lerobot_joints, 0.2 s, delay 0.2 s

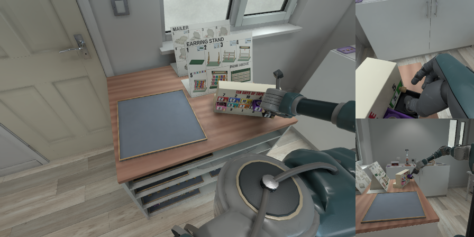R joints 83 129 -112 105 -150 68 -17, 93 -751 929, 34 -54 -77, -85 -53 0, 13, tips 15 27 124, 15 67 125, 7 43 74, -10 40 66, -22 39 59. Torso joints 702. Base. Head -50 48. Camera 100 -67 1423, 43 -51 -74, -77 -64 0
{"j1.pos": 82.8, "j2.pos": 129.3, "j3.pos": -111.7, "j4.pos": 105.1, "j5.pos": -150.5, "j6.pos": 68.4, "j7.pos": -16.6, "grip.pos": 14, "thumb_x.pos": 14.9, "thumb_y.pos": 26.9, "thumb_z.pos": 124.1, "index_x.pos": 15.3, "index_y.pos": 66.7, "index_z.pos": 125.3, "middle_x.pos": 6.7, "middle_y.pos": 43.4, "middle_z.pos": 73.6, "ring_x.pos": -10.0, "ring_y.pos": 40.3, "ring_z.pos": 65.8, "little_x.pos": -21.5, "little_y.pos": 39.0, "little_z.pos": 59.3, "t1.pos": 702.4, "forward.pos": 0.0, "left.pos": 0.0, "turn_left.pos": 0.0, "pan.pos": -50.0, "tilt.pos": 47.7}

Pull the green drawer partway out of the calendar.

{"j1.pos": 83.0, "j2.pos": 128.2, "j3.pos": -112.1, "j4.pos": 103.5, "j5.pos": -150.2, "j6.pos": 67.9, "j7.pos": -16.5, "grip.pos": 14, "thumb_x.pos": 15.0, "thumb_y.pos": 26.7, "thumb_z.pos": 124.4, "index_x.pos": 15.1, "index_y.pos": 66.7, "index_z.pos": 125.6, "middle_x.pos": 6.6, "middle_y.pos": 43.7, "middle_z.pos": 73.0, "ring_x.pos": -10.1, "ring_y.pos": 40.3, "ring_z.pos": 65.7, "little_x.pos": -21.2, "little_y.pos": 39.1, "little_z.pos": 59.0, "t1.pos": 702.4, "forward.pos": -0.1, "left.pos": -0.2, "turn_left.pos": 0.0, "pan.pos": -49.9, "tilt.pos": 47.7}
